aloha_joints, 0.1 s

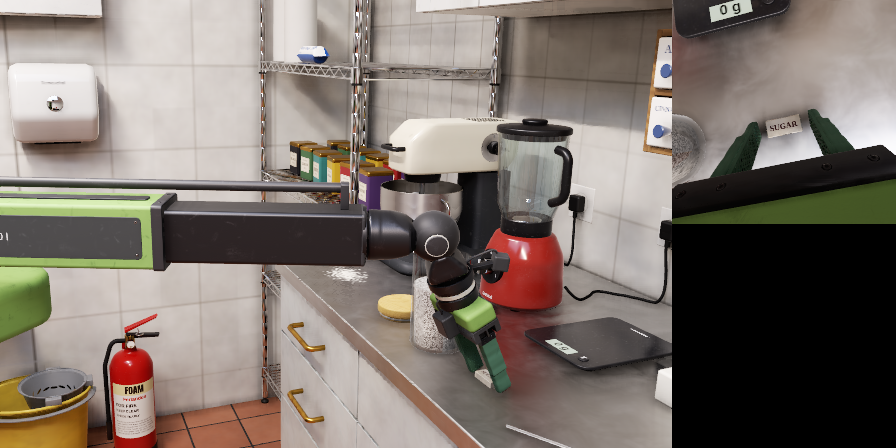R joints -23 261 10 -67 -25, 847 379 17, 30 30 -90, 71 -70 0, 65. Torso joints 649. Camera 1018 -654 504, -38 89 -24, 92 39 2
[-0.396, 0.261, 0.178, -1.167, -0.432, 0.59, 0.649]

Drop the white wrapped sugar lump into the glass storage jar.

[-0.396, 0.261, 0.178, -1.166, -0.432, 0.37, 0.649]
